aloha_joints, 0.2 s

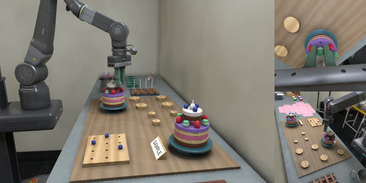R joints 16 29 86 0 65 -149, 494 -190 155, 0 0 -100, -73 -69 0, 17. Torso joints 449. Base. Camera 423 -1140 357, 15 96 -25, 99 -16 0
[0.275, 0.510, 1.507, 0.001, 1.128, -2.603, 0.15, 0.449, 0.000, 0.000, 0.000]

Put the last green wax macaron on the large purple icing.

[0.278, 0.538, 1.531, 0.001, 1.075, -2.606, 0.10, 0.449, 0.000, 0.000, 0.000]
